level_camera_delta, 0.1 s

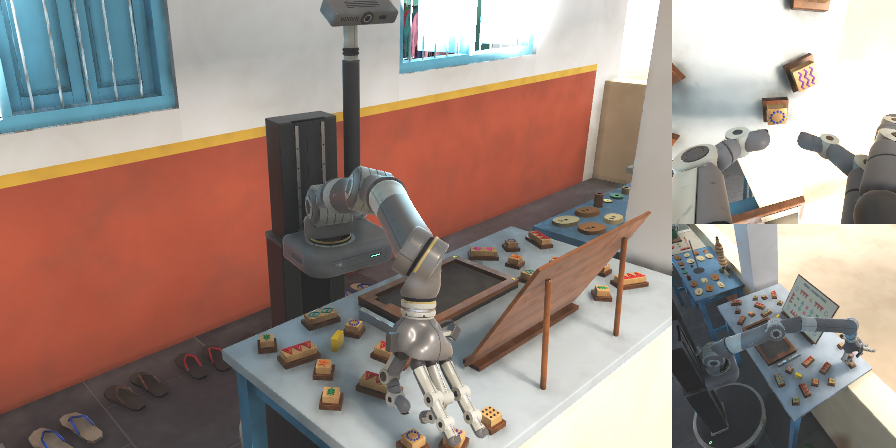R 121 700 876, -5 95 -32, 57 -23 -79, 33, tips 0 -29 158, 30 123 158, 0 27 160, -30 123 158. Base. Camera 1652, -1 36 93, 100 2 0

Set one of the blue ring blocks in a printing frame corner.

R499507500500500500501t500500500i500501499m500500500r500501499 B500500500
